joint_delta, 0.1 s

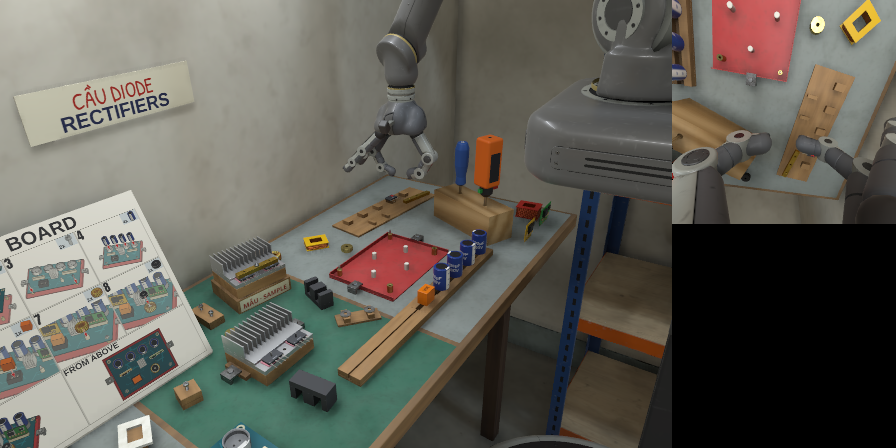R joints 33 47 15 108 -28 33 -18, 538 -178 126, 0 3 -100, 100 8 0, 28, tips 0 -27 158, 30 125 157, 0 25 160, -30 125 157. Torso joints 911. Base. Camera -41 796 570, 56 -70 -44, -80 -60 -7

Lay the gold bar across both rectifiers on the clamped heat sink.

R526519482449519528508500t500500500i500500500m500499500r500500500 B500500500
